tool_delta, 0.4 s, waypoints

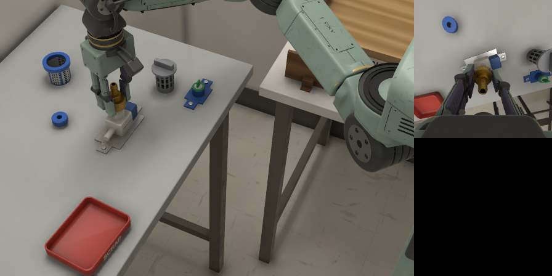R -178 881 891, 0 100 0, 71 0 71, 35. Camera 1820, 0 75 67, 100 0 0

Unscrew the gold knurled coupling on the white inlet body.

R499499500500500399465
